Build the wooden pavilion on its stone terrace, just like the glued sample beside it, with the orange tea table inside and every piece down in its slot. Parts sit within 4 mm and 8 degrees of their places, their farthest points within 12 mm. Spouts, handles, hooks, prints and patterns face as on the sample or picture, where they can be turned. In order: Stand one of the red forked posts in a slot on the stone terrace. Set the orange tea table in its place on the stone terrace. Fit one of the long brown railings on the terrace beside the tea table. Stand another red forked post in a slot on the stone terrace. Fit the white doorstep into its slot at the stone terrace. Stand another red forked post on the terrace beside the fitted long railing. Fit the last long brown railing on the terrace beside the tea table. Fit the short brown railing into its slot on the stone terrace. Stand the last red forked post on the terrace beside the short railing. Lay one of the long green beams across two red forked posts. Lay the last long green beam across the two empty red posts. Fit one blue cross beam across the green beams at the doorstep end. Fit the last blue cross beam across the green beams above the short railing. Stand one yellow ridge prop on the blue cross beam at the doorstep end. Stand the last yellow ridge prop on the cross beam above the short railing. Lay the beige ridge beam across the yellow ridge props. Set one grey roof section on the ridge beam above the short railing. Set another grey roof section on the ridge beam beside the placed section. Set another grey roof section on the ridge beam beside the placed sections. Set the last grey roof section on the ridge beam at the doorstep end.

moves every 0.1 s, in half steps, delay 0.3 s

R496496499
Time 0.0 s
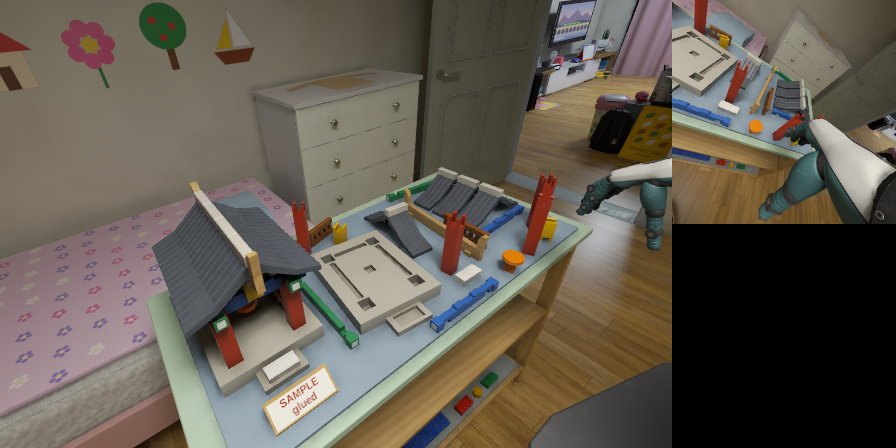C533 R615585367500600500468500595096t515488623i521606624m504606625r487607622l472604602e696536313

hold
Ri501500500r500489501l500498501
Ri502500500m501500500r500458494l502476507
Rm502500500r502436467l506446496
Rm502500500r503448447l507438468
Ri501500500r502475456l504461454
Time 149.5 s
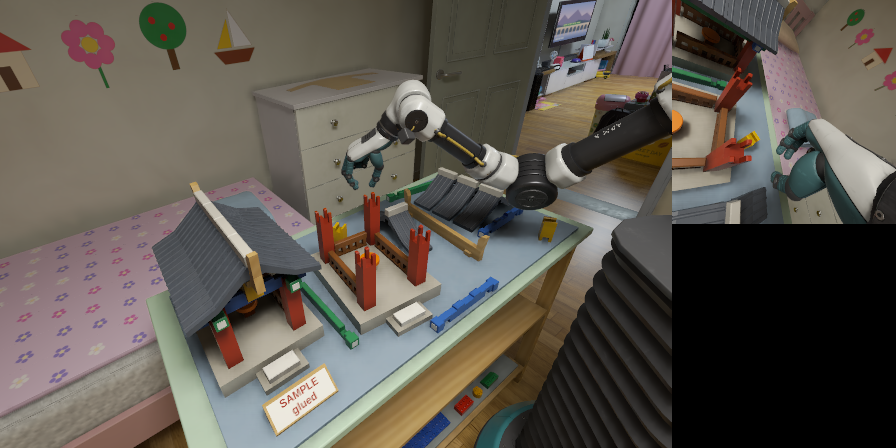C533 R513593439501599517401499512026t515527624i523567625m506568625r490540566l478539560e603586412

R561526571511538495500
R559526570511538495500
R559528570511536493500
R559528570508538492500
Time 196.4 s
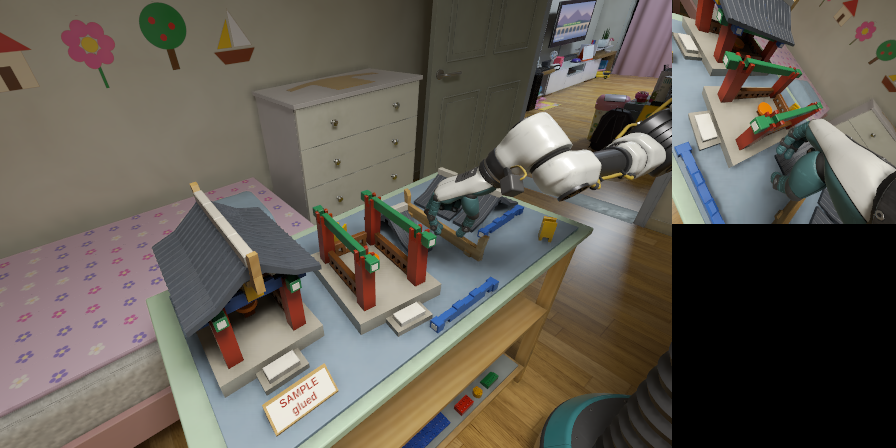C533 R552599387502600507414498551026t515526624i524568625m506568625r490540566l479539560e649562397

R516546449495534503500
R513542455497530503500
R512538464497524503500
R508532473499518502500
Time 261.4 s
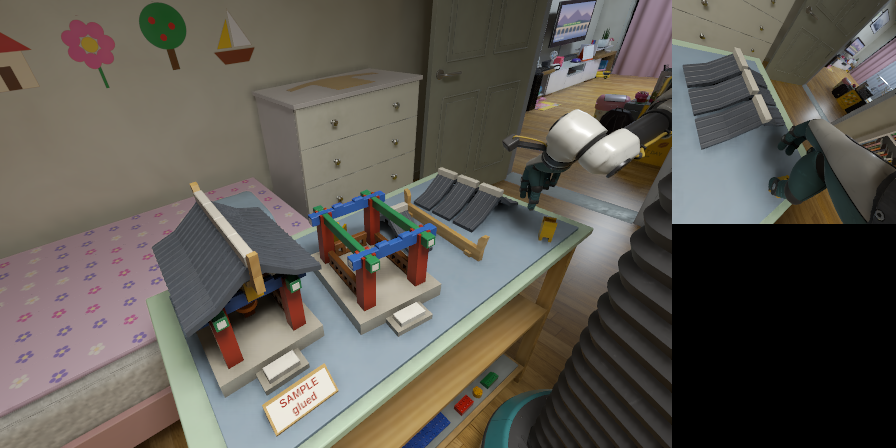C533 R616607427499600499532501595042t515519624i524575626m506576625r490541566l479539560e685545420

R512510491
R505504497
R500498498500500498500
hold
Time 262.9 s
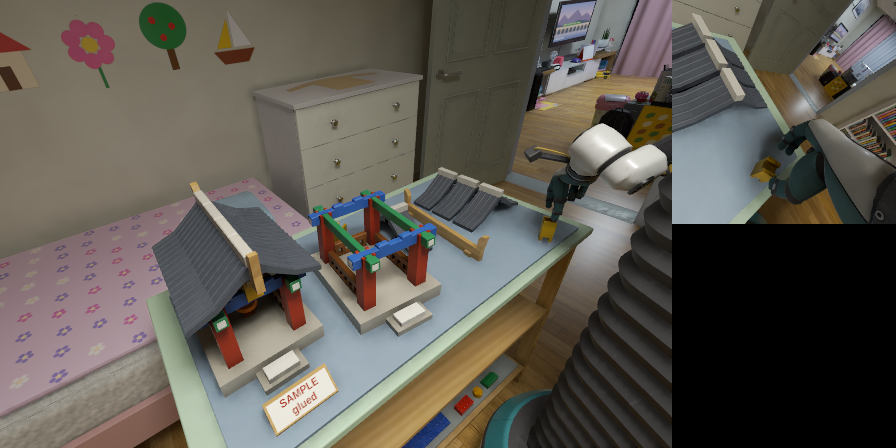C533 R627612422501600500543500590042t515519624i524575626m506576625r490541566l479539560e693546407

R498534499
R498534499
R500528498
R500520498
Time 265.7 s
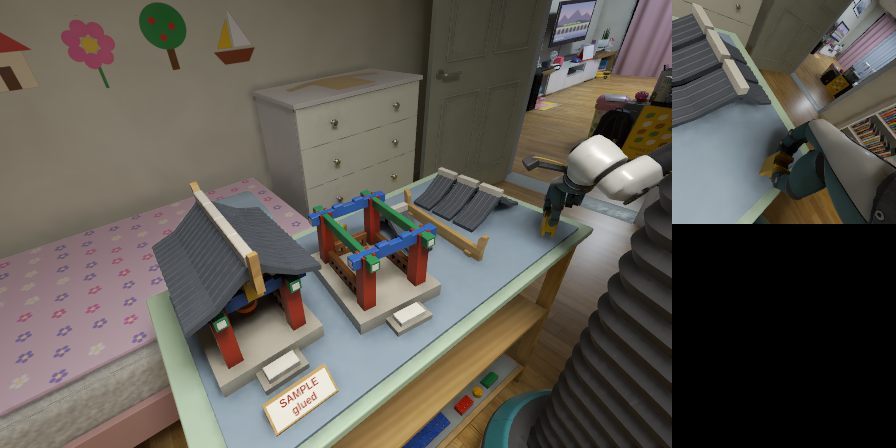C533 R627616422500600500543500590022t514528624i524564625m507565625r490541559l479540553e693548405

hold
hold
R484488494500492500500
R471478491500482500500
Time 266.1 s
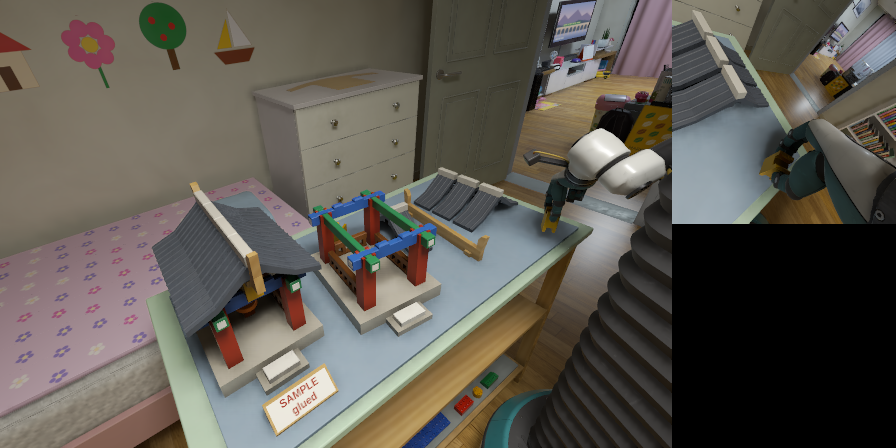C533 R627614422500600500543500590022t514528624i524564625m507565625r490542556l478541551e693547406

R455470485500472500500
R448468480500466500500
R439468478500462502500
R437470479500462500500
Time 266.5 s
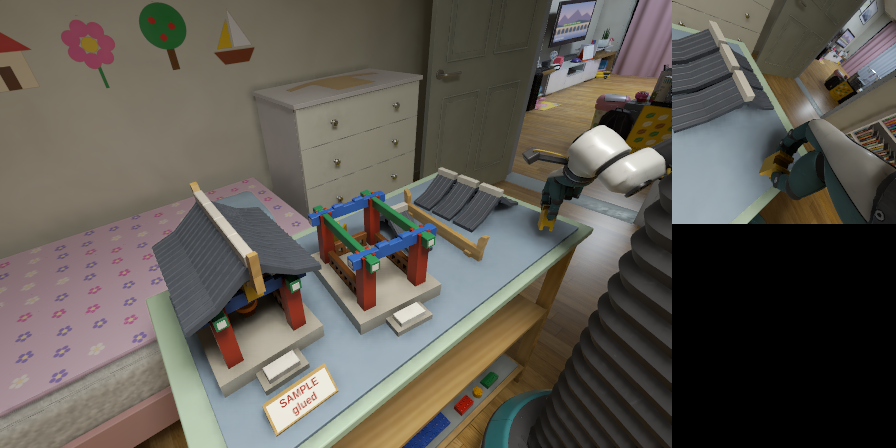C533 R623611421500600500535500593022t515528624i524564625m507565625r490542556l478542551e692548405

R437468479500460500500
R437468479500460500500
R437468479500460502500
R437468479500460502500
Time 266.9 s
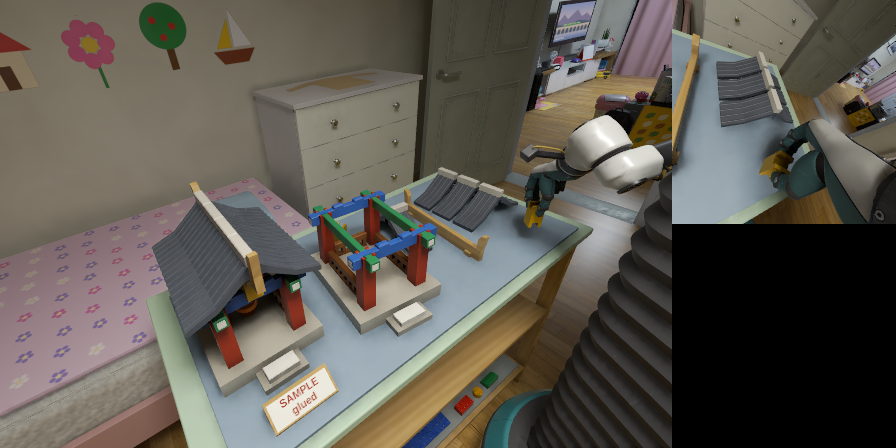C533 R611605417500600499510501600022t515528624i524564625m507565625r490542556l478542551e689553400

R436468477500460500500
R436468477500460500500
R436468475500460500500
R436468475500460502500
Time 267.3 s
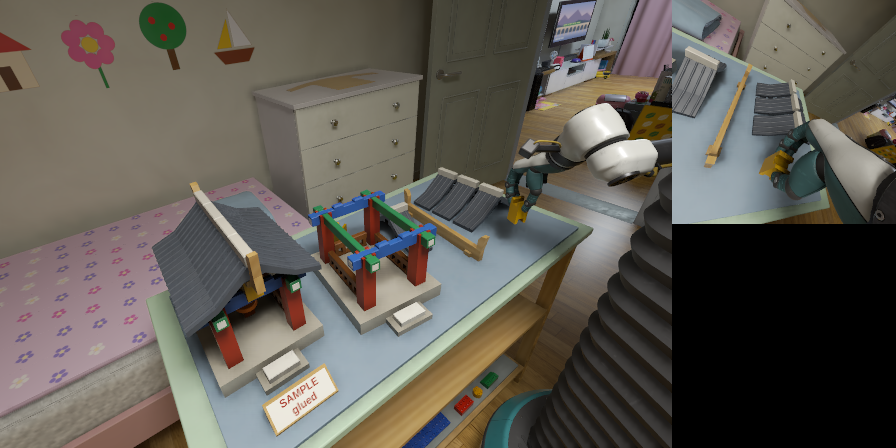C533 R598599414499600499481501598022t515528624i524564625m507565625r490542556l478542551e684557398

R437470472500460502500
R437470472500460500500
R437470471500460500500
R437468472500462502500
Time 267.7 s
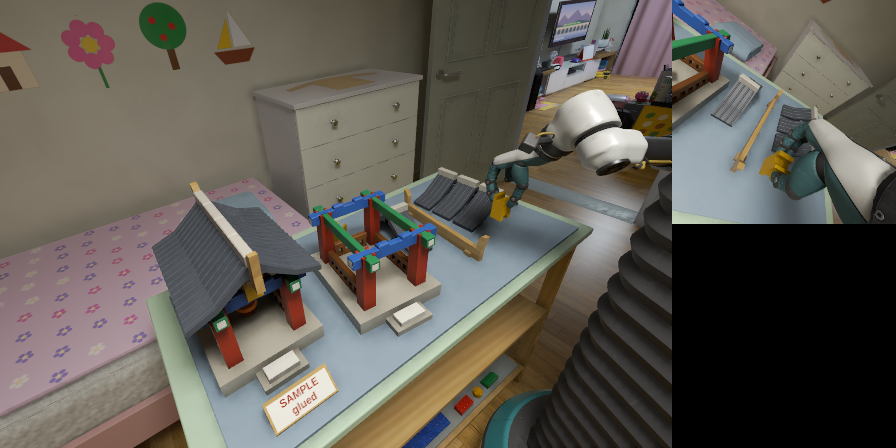C533 R585593409499600499455500589022t515528624i524564625m507565625r490542556l478542551e676562396

R439468472500462502500
R437466472500460502500
R437466472500460500500
R437466472500460500500
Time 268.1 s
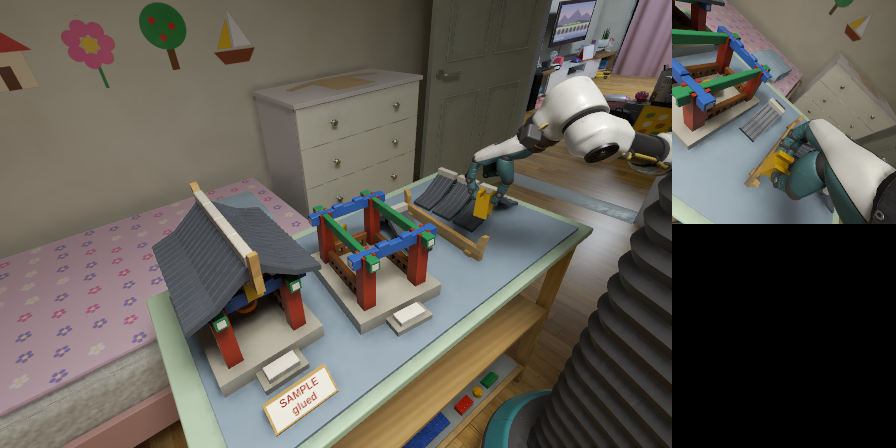C533 R573588404499600499432500573022t515528624i524564625m507565625r490542556l478542551e666566396

R439468472500460502500
R439470472500460502500
R441472470500460500500
R440476468500460500500
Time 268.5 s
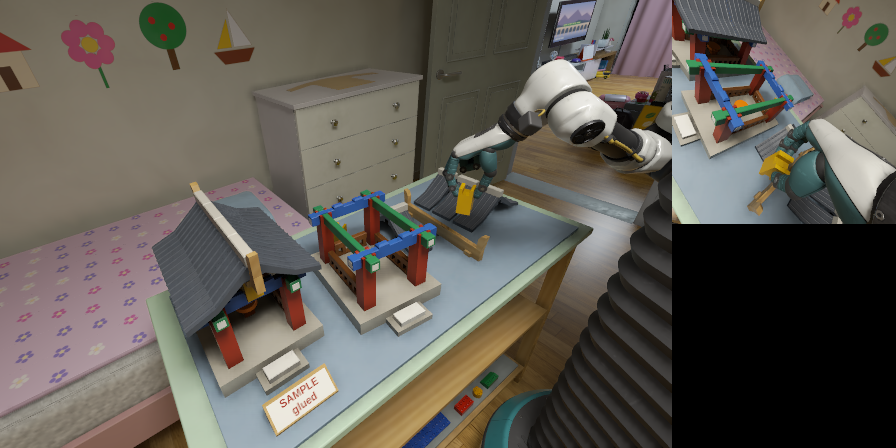C533 R560581399499600499414500551022t515528624i524564625m507565625r490542556l478542551e654568398

R442480467500460500500
R442484465499462502500
R443488463499462502500
R445490462500460500500
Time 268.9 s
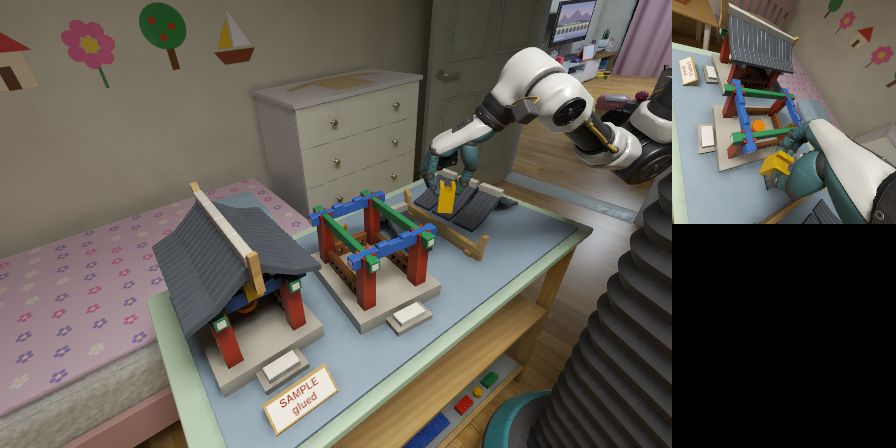C533 R548576393499600500403500525022t515528624i524564625m507565625r490542556l478542551e641568401

R447490460500460500500
R447490460498460500500
R449492459498462500500
R451494461500462500500
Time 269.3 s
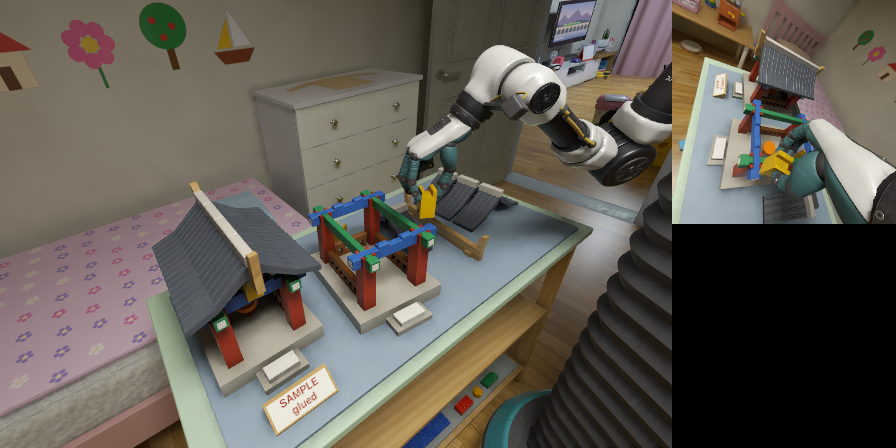C533 R537574387500600499400500497022t515528624i524564625m507565625r490542556l478542551e630567400

R456500464500468500500
R464504470500474500500
R474510478498480500500
R483512484499486502500
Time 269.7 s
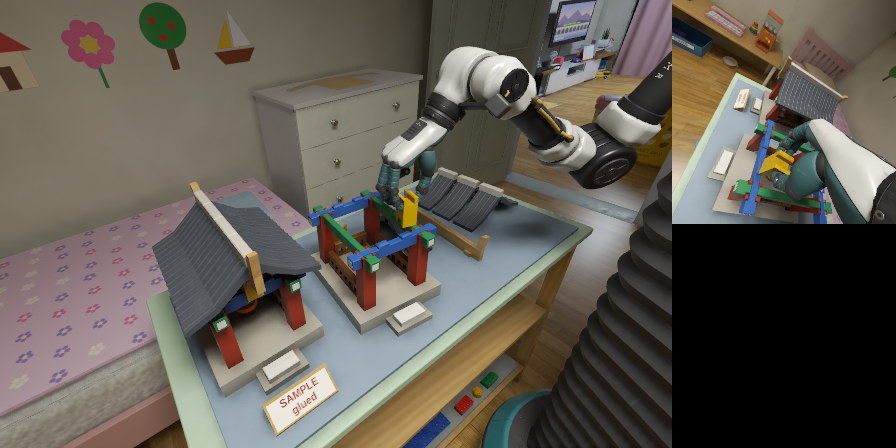C533 R526574379500600499405500470022t515528624i524564625m507565625r490542556l478542551e618566395

R494510491
R499502496500498500500
hold
R501496498
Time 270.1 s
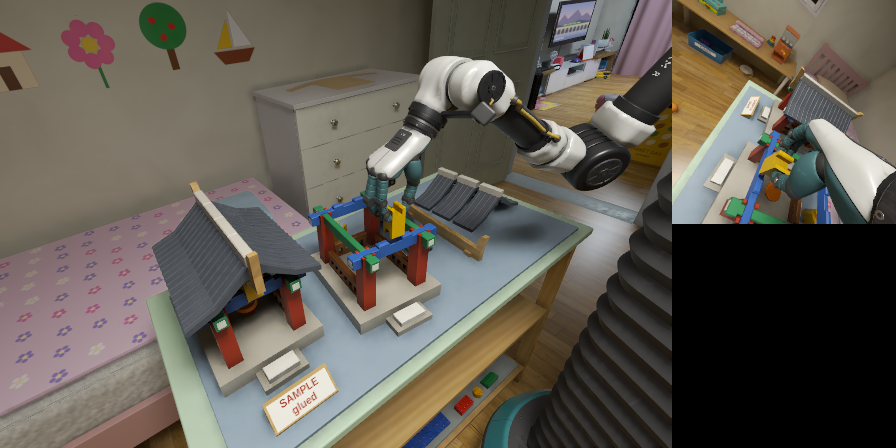C533 R521576375500600498409499458022t515528624i524564625m507565625r490542556l478542551e612564392

hold
R503498497500498502500
R505500497
R506502499500496500500
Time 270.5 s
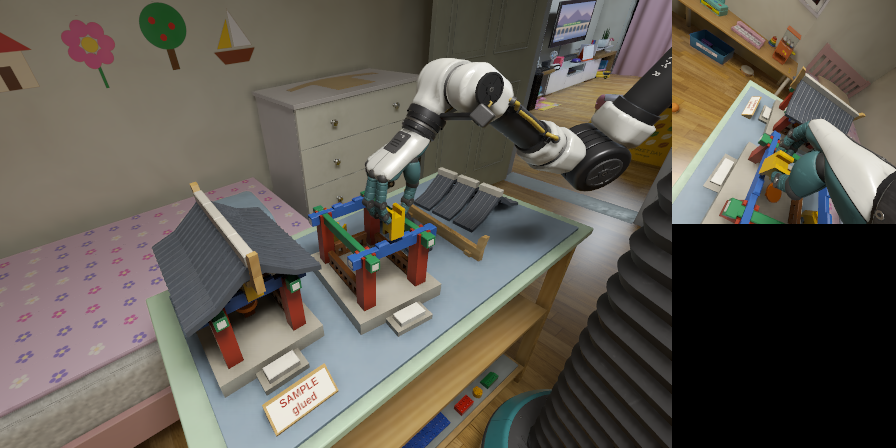C533 R520577375501600498409500458022t515528624i524564625m507565625r490542556l478542551e612564392

R504504499
R502506500
R501508498
R501508498
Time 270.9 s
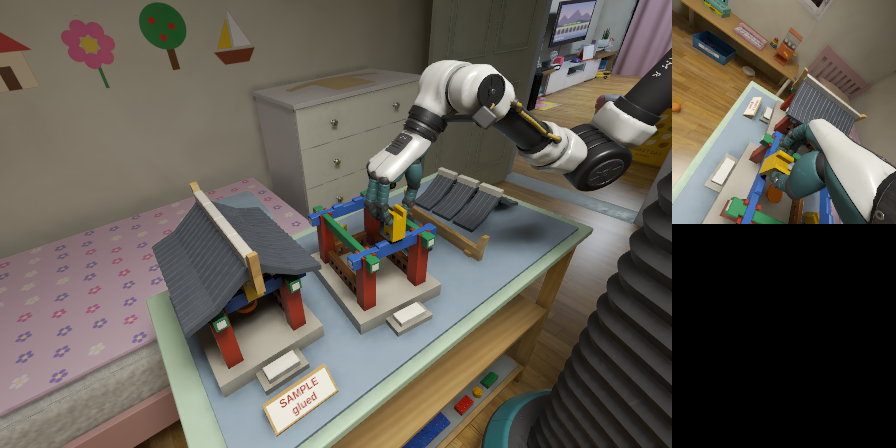C533 R521577375500600498410499456022t515528624i524564625m507565625r490542556l478542551e612565392

R501508498
R501510498
R501510498
R502510500
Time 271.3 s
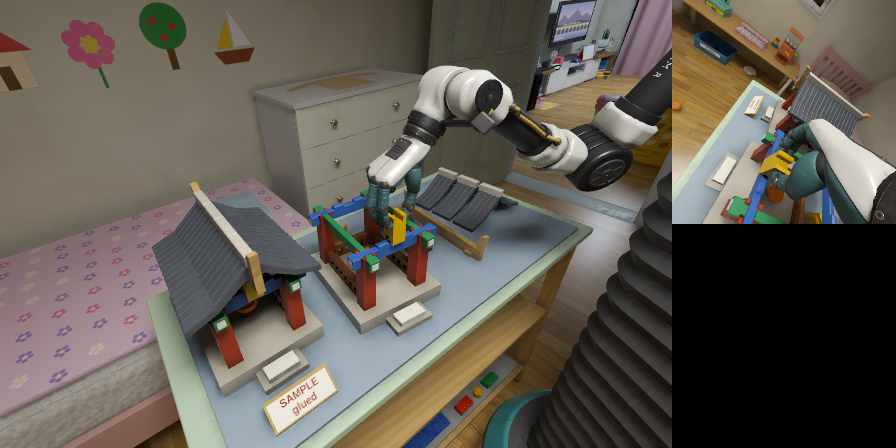C533 R521580375500600498410499456022t515528624i524564625m507565625r490542556l478542551e613565392

R502512500
R501512498t502522493m499492497r500501500
R501512498
R501510498
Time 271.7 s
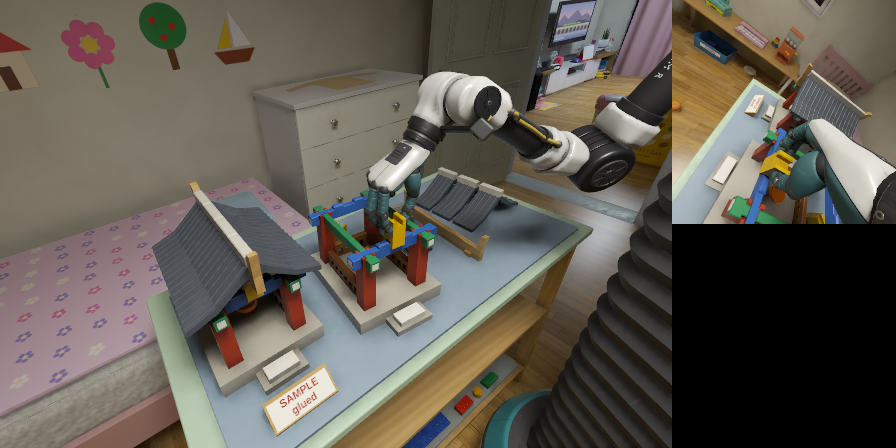C533 R521582375500600498410499456022t515528624i524564625m507565624r490542556l478542551e614565392

R501510498
hold
R502510500
hold
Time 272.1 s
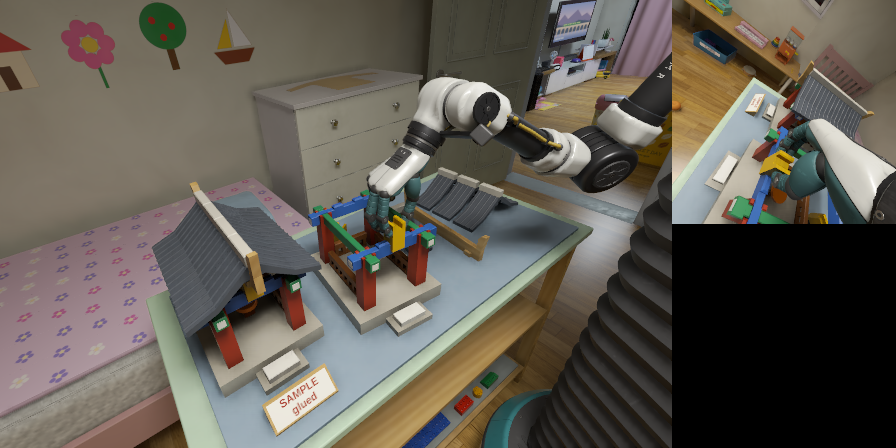C533 R521583375500600498410499456022t515528624i524564625m506565625r490543556l478542551e615566392

hold
R501504498
R501498498t502516496i499491498m500494498
Rt501505499i500497499m500498499
Rt500499500i500501500m500501500
Rt500497500i500503500m500503500
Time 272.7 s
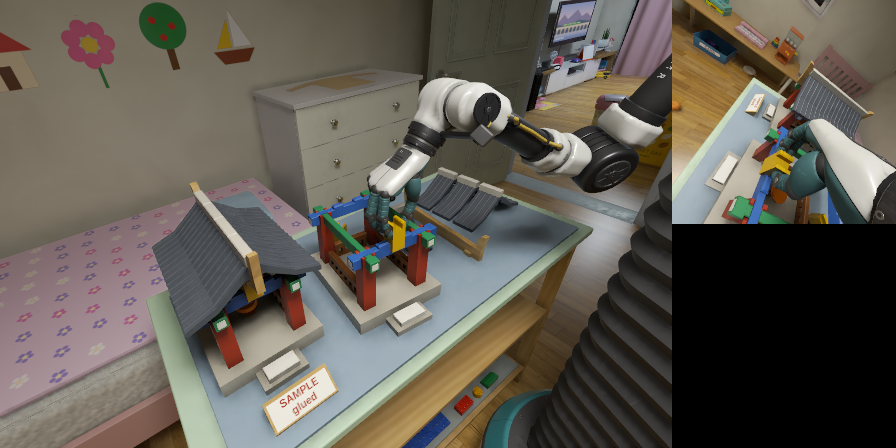C533 R521583375500600498410499456022t515528624i524565625m506566625r490543556l478542551e615566392

Rt500495500i500505500m500505500
Rt500493500i500508500m500508500r500498504l500499504
Rt500495500i500506500m500505501r500499504l500499503
Rr500498507l501498506
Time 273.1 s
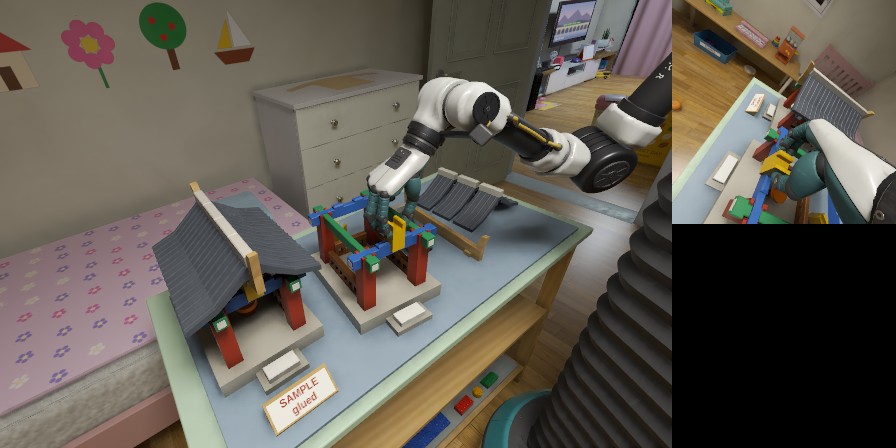C533 R521584375500600498410499456026t515526624i524567626m506567625r490543556l478542551e615566392

R501492498l500500503
R501476498r500500504l500500503
R500462500r500500502l500500502
R494460510500504500500r500500502
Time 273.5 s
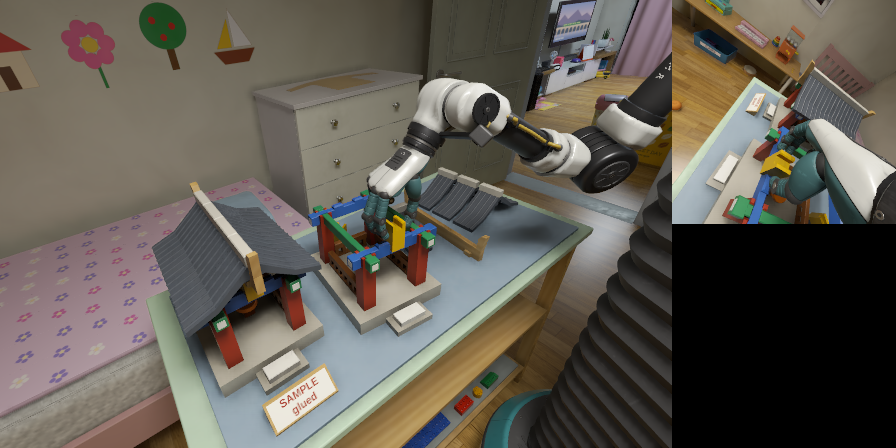C533 R521584375500600498410499456039t514520624i524574626m506574625r490541560l478540554e615566392

R489472521500508498500t501499500i500501500m500501500
R477484541498516499500r500500502l501500501
R468494560495522497500
R460500578493526496500
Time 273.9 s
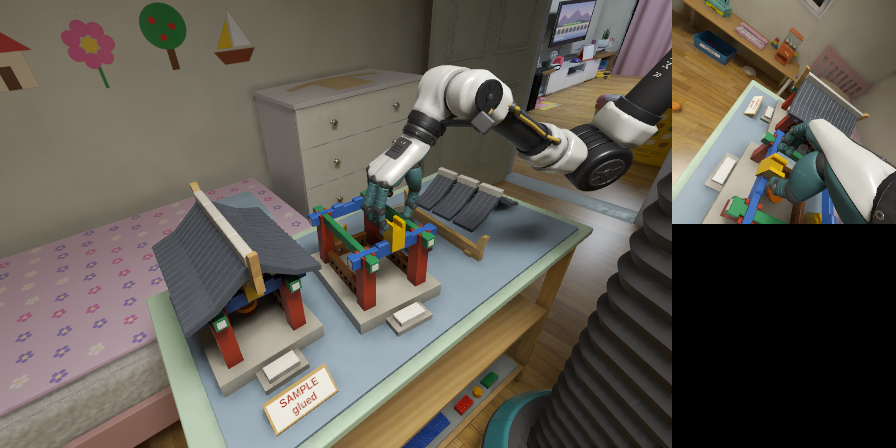C533 R521578375500600498410499457039t514520624i524574626m506574626r490541564l478540558e613565393

R454504588493530496500l500499501
R449508593493534498500
R451510593491534498500
R451510593492534500500
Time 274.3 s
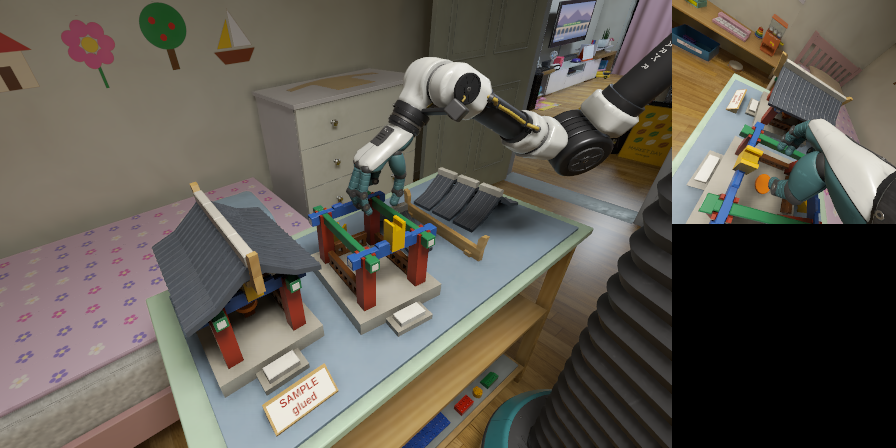C533 R515577387502600495405500469041t515519624i524575626m506575626r490541566l479540559e609560403

R454512594492534500500
R456520587494534500500
R460530580494532500500
R467548566494532501500
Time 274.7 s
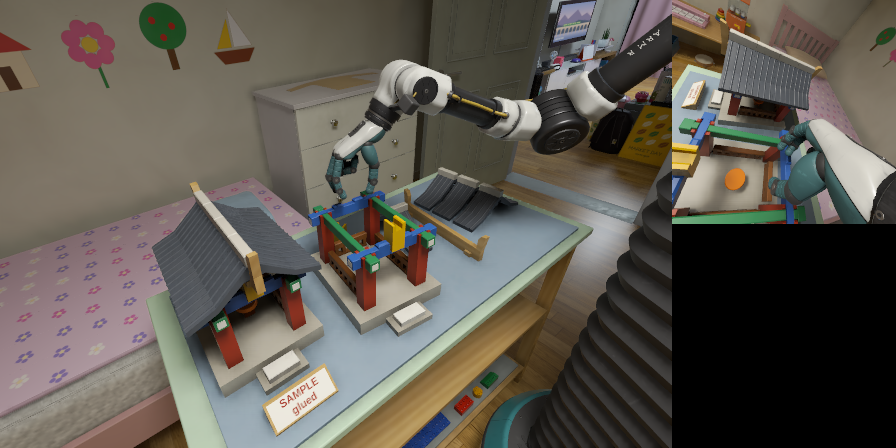C533 R504580406502599488400502492041t515519624i524575626m506575626r490540566l478539560e604553412

R475562556495532503500
R486578543493532504500
R496586534495530503500
R505582521495526505500
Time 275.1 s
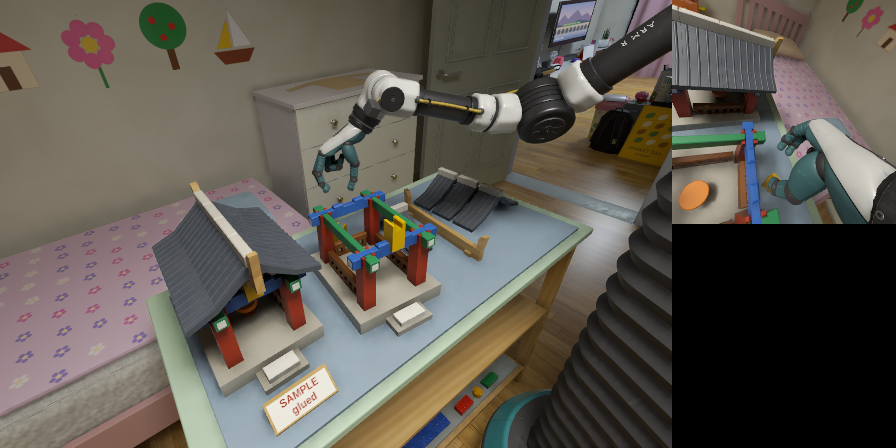C533 R495586423500598482401502515041t515519624i524575626m506575626r490540566l478539560e598548414

R511568512497520505500
R515550502499512502500
R512534499500508502500
R508516498
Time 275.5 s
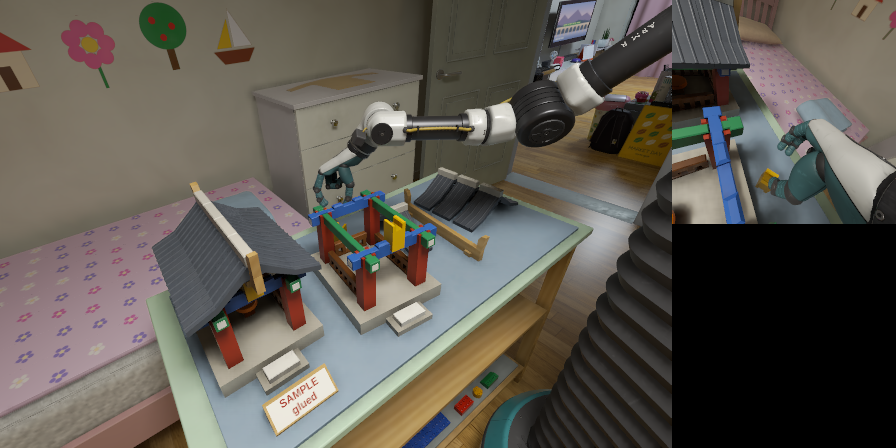C533 R493603431493597478407502536041t515519624i524575626m506575626r490540566l478539560e597549410

hold
R503496497
hold
hold
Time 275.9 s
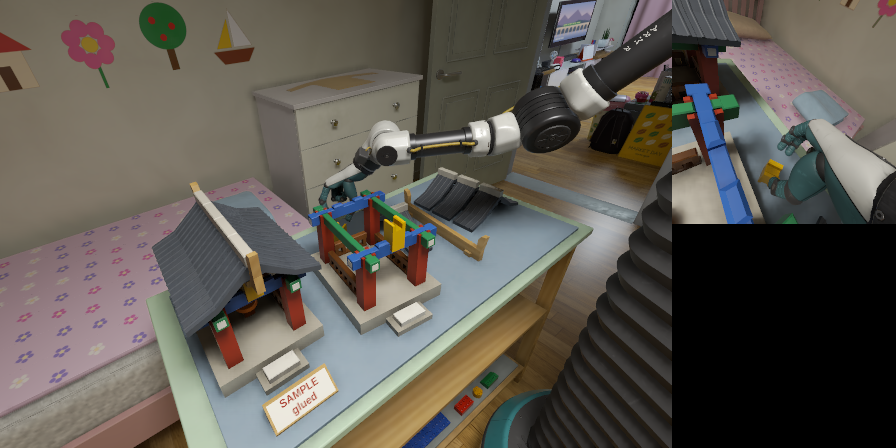C533 R495611432490597478409501542041t515519624i524575626m506575626r490540566l478539560e598551408

hold
hold
R506494499
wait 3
R500508498
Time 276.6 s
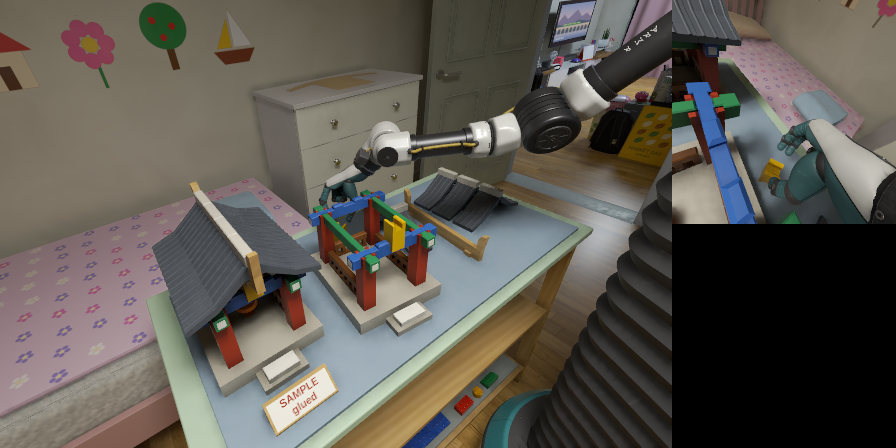C533 R495611431490597478409500542041t515519624i524575626m506575626r490540566l478539560e599552408

R499524496
R499536496
R501536498500500502500
R502528500
